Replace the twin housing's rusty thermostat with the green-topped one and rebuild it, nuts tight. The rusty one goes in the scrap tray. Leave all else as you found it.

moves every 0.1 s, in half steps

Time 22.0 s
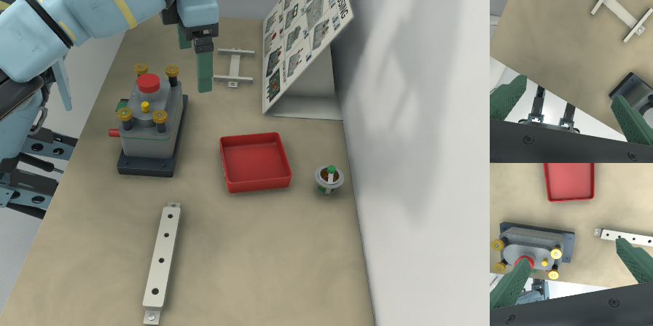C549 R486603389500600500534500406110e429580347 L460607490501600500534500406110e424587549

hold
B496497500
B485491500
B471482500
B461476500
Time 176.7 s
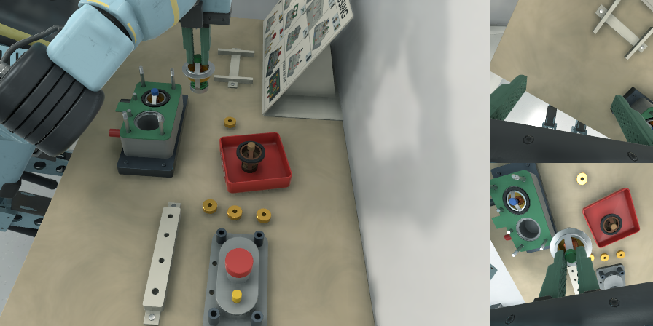C549 R484609402500600500600500495014e450579337 L469612498501600500534500406110e422589551

R464508513
hold
R498500501500498500500
R500498500
hold
B499500500
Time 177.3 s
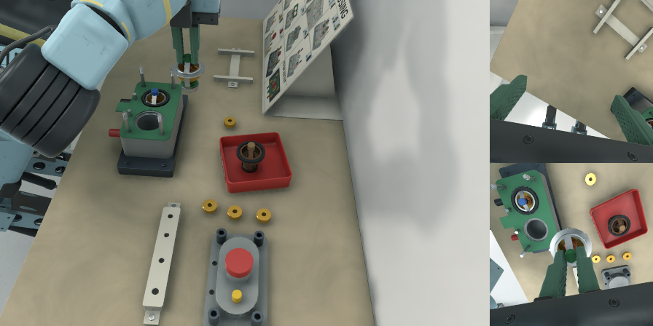C549 R481610403500600500600500496014e449579337 L469612498501600500534500406110e422589551

B492504500
B479510500
B465516500
B457519500
B459518499
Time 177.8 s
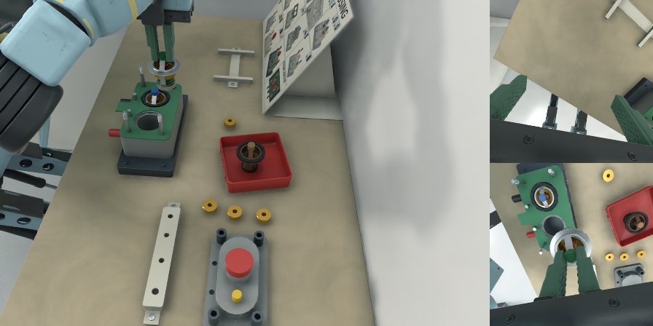C549 R470610404499600500600501496014e435579338 L458612499500600500534500406110e408589552

B470513499
B487506500
hold
hold
hold
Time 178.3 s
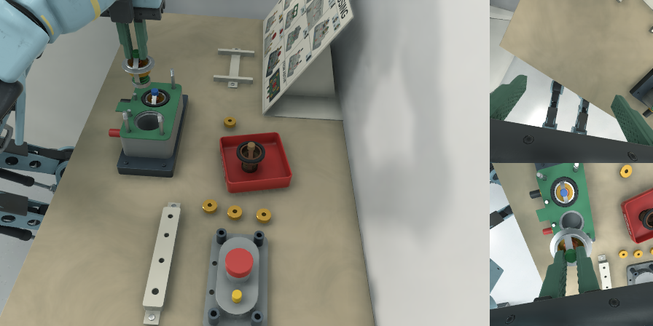C549 R459611405500600500600500496014e426579338 L447612500501600500534500406110e399589552

hold
hold
hold
hold
R502524499
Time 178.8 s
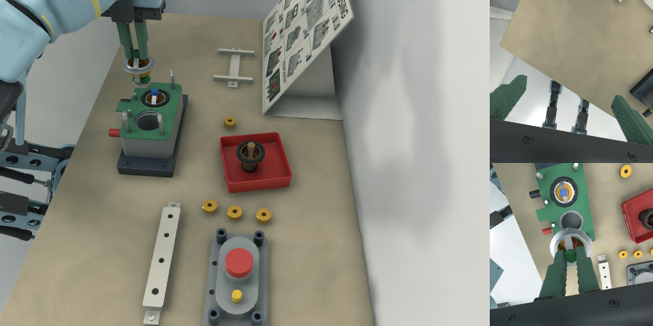C549 R459610405500600500600500496014e426579338 L447612500501600500534500406110e399589552

R502552499
R502580499
R503596501
R501602502
R498592501
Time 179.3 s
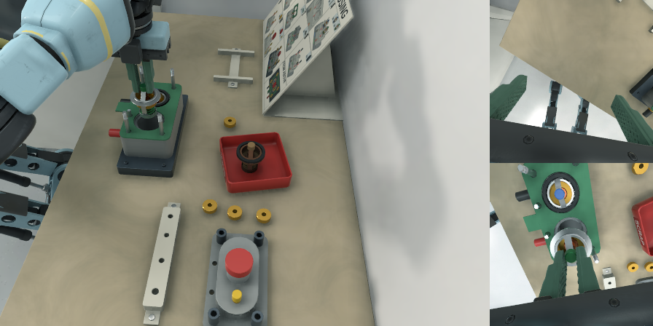C549 R459632405500600500600500496014e429587334 L447612500501600500534500406110e399589552

R500568500
R500542500
R500520500
hold
hold
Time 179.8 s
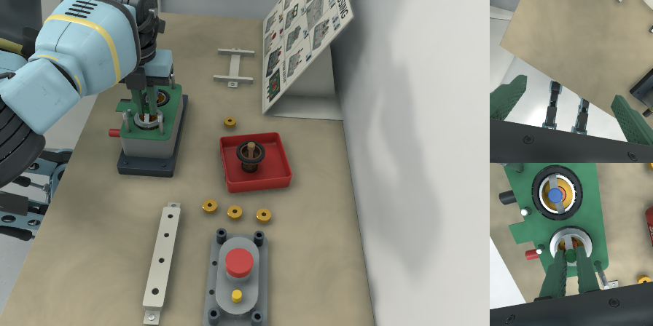C549 R459643405500600500600500496014e431591332 L447612500501600500534500406110e399589552

hold
R500506500
R499514498
R499516498
R500512500
R500508500
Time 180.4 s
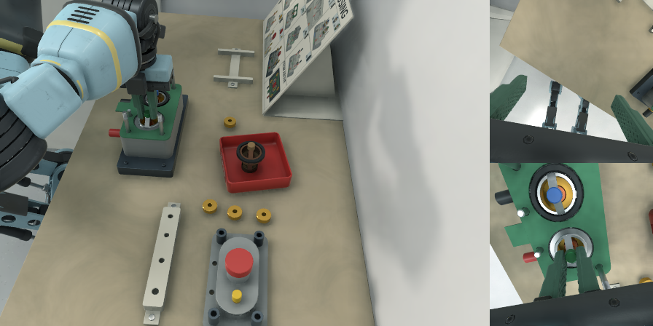C549 R459646405500600500600500496014e431592332 L447612500501600500534500406110e399589552

hold
hold
R500504500500500500530
hold
hold
hold
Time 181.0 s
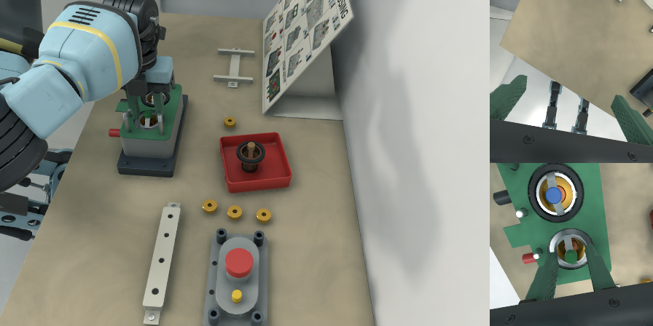C549 R459646405500600500600500496043e431592332 L447612500501600500534500406110e399589552

hold
hold
R500486500
R500460500e496492501
R506436498500498500500e493484505
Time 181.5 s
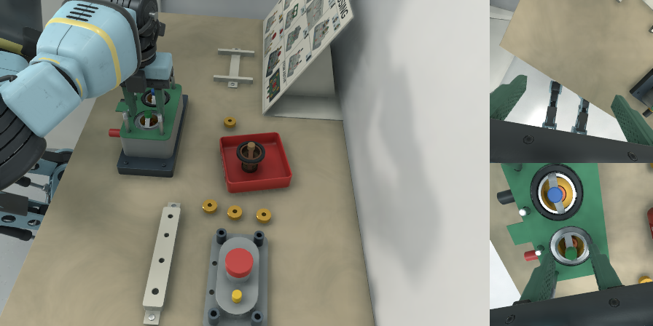C549 R459644405500600500600500496044e431591332 L447612500501600500534500406110e399589552

R519418495500494500500e493478511
R545426488500490500500
R576452481500486500500
R598486477500484500500
R610514475498484501500
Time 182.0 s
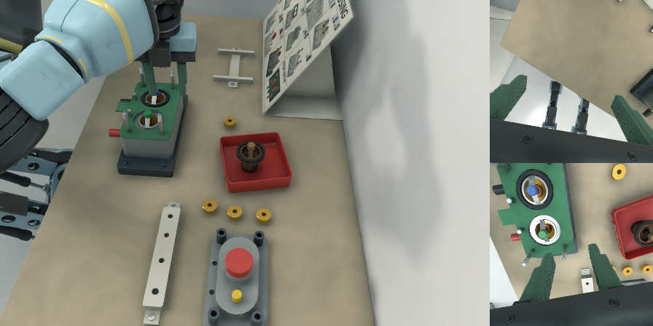C549 R474628401500600501600500506044e433588336 L447612500501600500534500406110e399589552

R614532473498484501500
R612542474499484498500
R608550475499484498500
R602552475499484498500
R584552480499486498500
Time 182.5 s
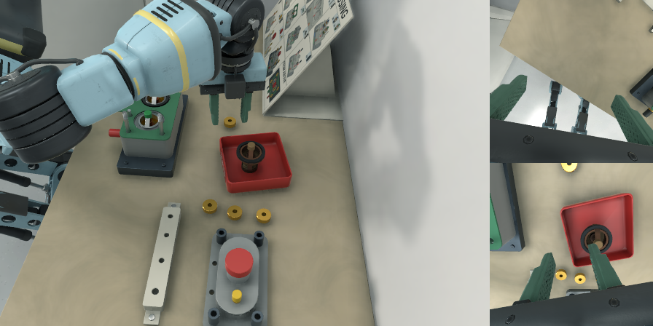C549 R503638395499600500598501521044e443591345 L447612500501600500534500406110e399589552

R560548484499488498500
R535534491499492498500
R514516497
hold
hold
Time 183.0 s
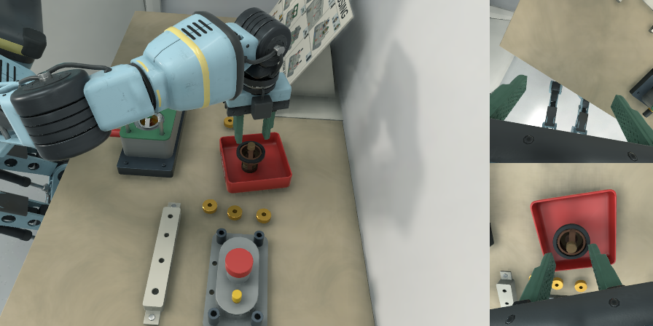C549 R511645393499600500596501527044e447594348 L447612500501600500534500406110e399589552

hold
R502530499500500500524
R503554501
R502554499
R500532500
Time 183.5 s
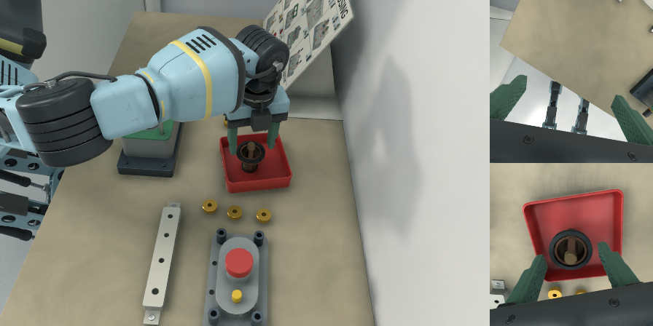C549 R511653392499600500596501527068e448597347 L447612500501600500534500406110e399589552

R498514501
hold
hold
hold
R500500500500500500484
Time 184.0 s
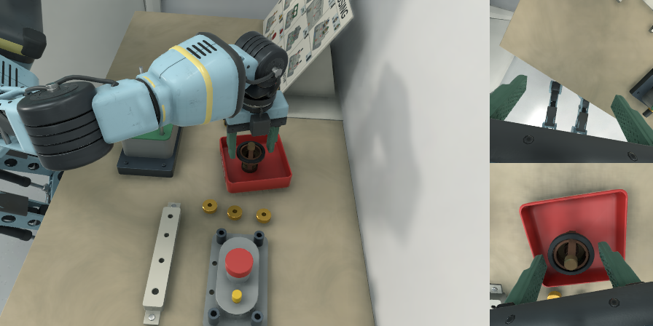C549 R511655393499600500596500527067e448598347 L447612500501600500534500406110e399589552

hold
hold
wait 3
R500490500
R500476500
R500458500
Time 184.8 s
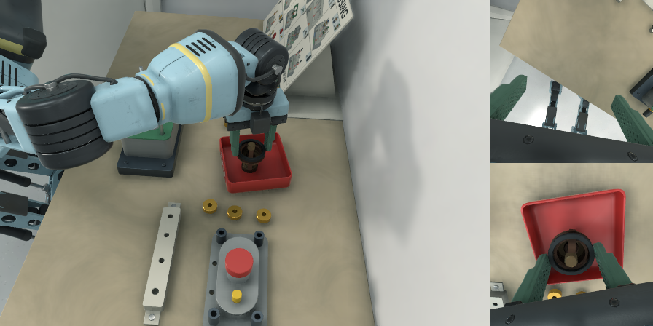C549 R511654392499600500596500527057e448597347 L447612500501600500534500406110e399589552

R496444501
R475436507
R447438513
R421444518
R404452522500500500500
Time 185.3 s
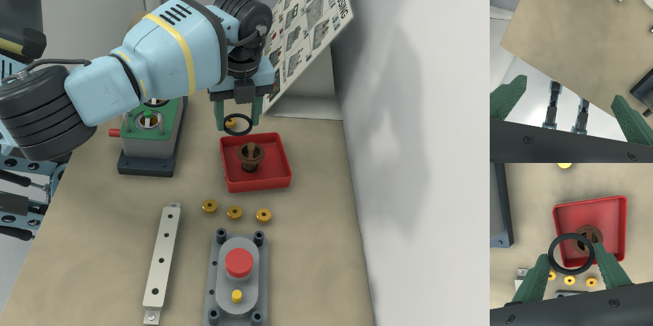C549 R501637395500600500596500527057e442591344 L447612500501600500534500406110e399589552

R394462526e465492462
R390468525
R390474525
R389480528
R393490527
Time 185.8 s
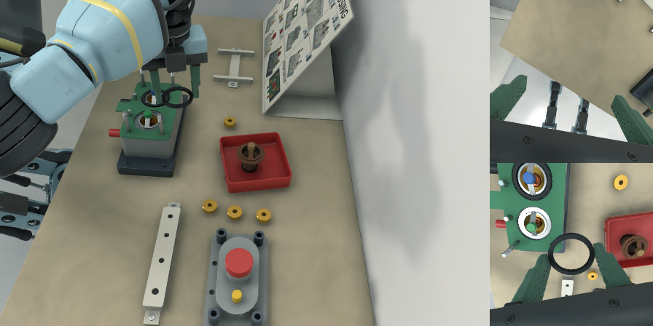C549 R475629401501600500596499527057e433588336 L447612500501600500534500406110e399589552

R402504523
R440526516
R479548508
R499566503
R502574499
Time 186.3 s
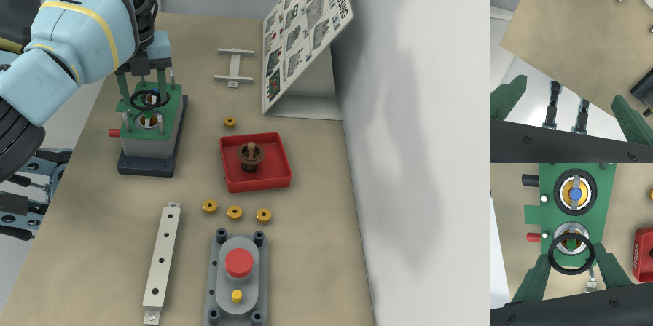C549 R459638405499600499596501527057e431590333 L447612500501600500534500406110e399589552

R500560500
R500540500
R501524502e507516495
R500518500
R500510500
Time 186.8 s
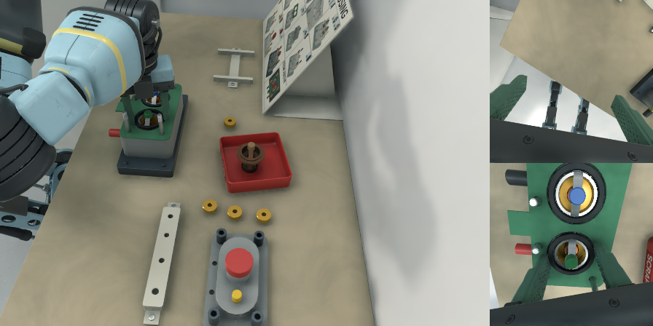C549 R459648405499600500596501527057e433595332 L447612500501600500534500406110e399589552

R500504500
hold
hold
R500504500500500500510
R500504500501500497507
hold
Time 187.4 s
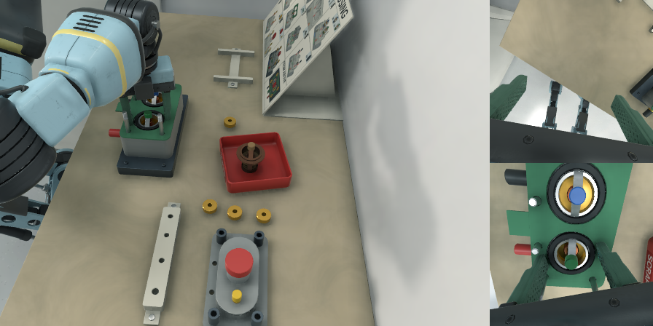C549 R459648405500600500596500527064e433595332 L447612500501600500534500406110e399589552

R500504500500500500500
hold
hold
R500476500
R500446500
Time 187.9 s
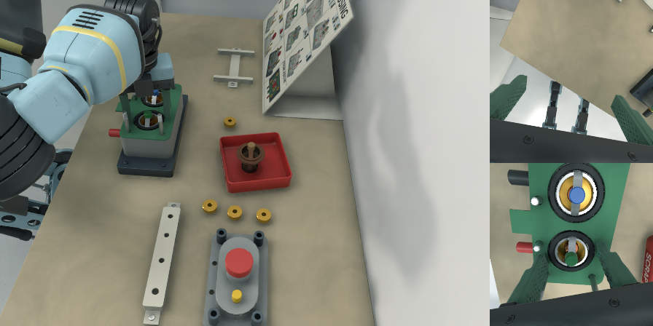C549 R459645405499600500596501527064e433594332 L447612500501600500534500406110e399589552

R500422500
R502416495
R519436465500502500500
R538464431500506500500
R555490405500508500500
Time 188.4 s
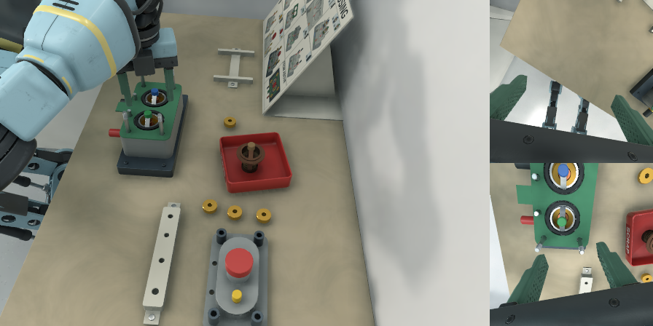C549 R464629396500600500597500524064e429592330 L447612500501600500534500406110e399589552

R561502394500510500500
R564510391500512500500
R564514389498512501500
R564520389498512501500
R564522391498512501500e498540484
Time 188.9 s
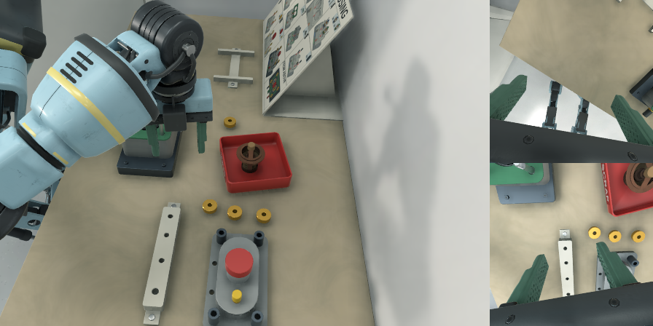C549 R480631369499600501599500515064e425605321 L447612500501600500534500406110e399589552

R564522391497512499500
R564524391497512499500
R563526392497512499500
R563528392498512501500
R561530394498512501500
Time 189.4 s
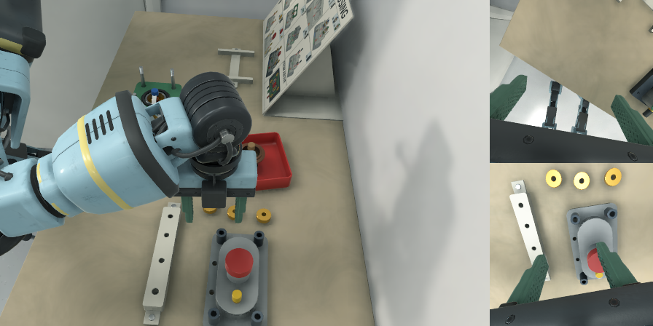C549 R498638338499600501600501504064e426609320 L447612500501600500534500406110e399589552

R557530400497512499500
R546530421497510499500
R533528445497506499500
R518518472
R507508491
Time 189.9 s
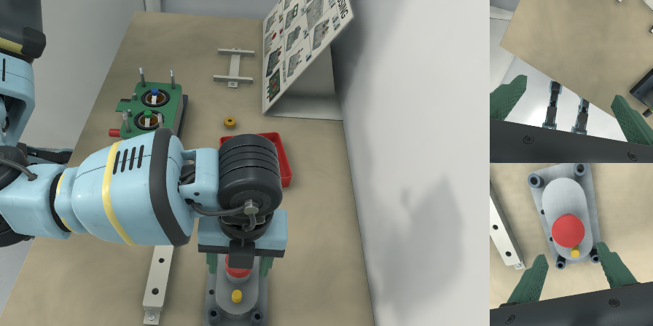C549 R507644322499600500600501498064e431607325 L447612500501600500534500406110e399589552

hold
R500500500499502498500
R500500500
hold
hold
hold
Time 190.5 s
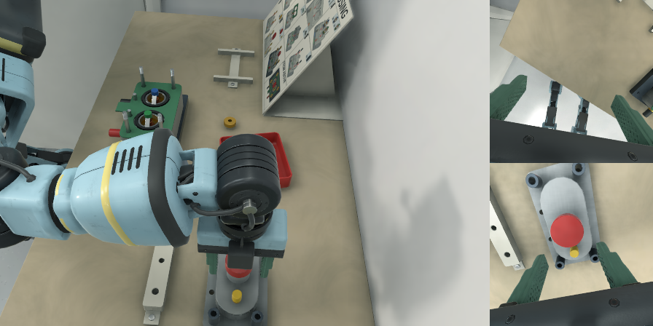C549 R507644322500600500600500497064e431607324 L447612500501600500534500406110e399589552

R502518523500498500518
R503538542
R502560533
R501572515
R501568502
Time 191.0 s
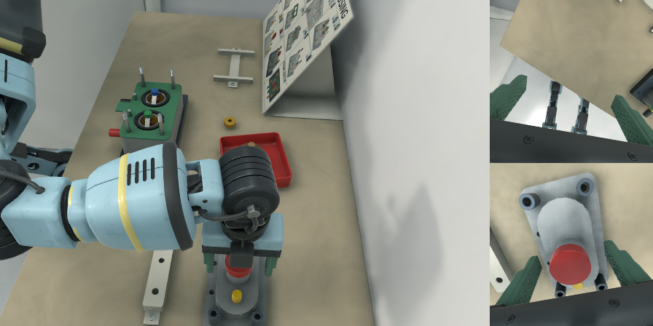C549 R507658329500600500600500498082e430611322 L447612500501600500534500406110e399589552

R500554500
R500528500
hold
hold
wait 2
R500500500500500500473
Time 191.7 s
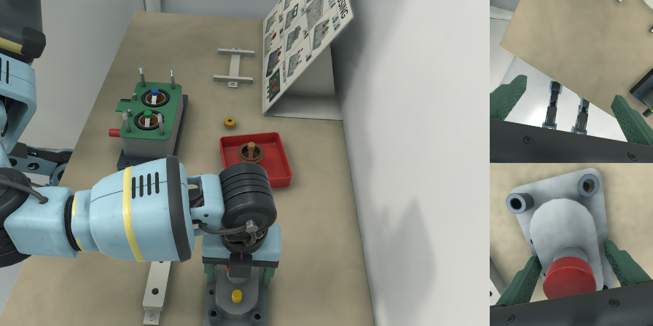C549 R507663328500600500600500498082e430614321 L447612500501600500534500406110e399589552

hold
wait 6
R503500501
hold
hold
R503492501
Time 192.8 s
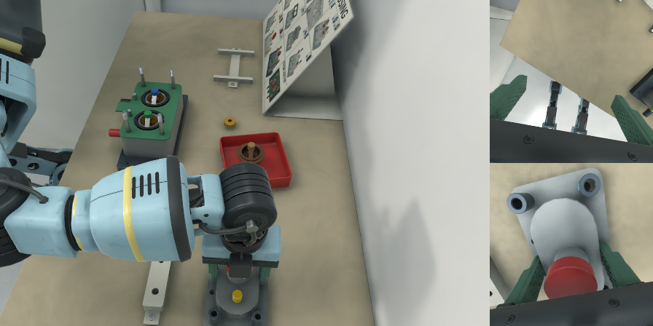C549 R507663328500600500600500498068e430614321 L447612500501600500534500406110e399589552

R503480501
R503464501
R501454502
R498452501
R498460501
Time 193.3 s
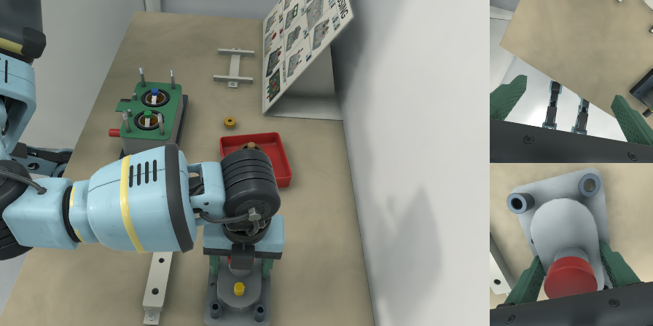C549 R507656329500600500600500498068e431611323 L447612500501600500534500406110e399589552

R500476500
R500490500
hold
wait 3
R496494501
hold
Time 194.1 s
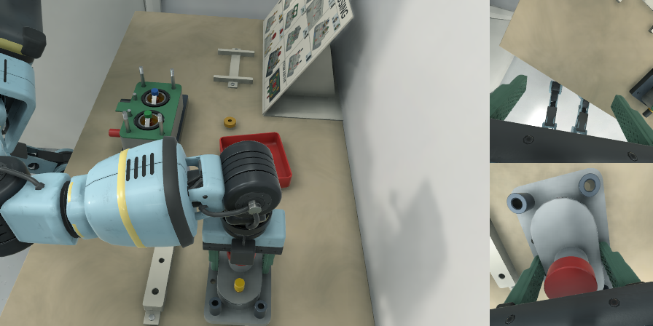C549 R507653329500600500600500498068e431610323 L447612500501600500534500406110e399589552

R498494501
hold
hold
R498480505
R493466511
R486458524e495498498
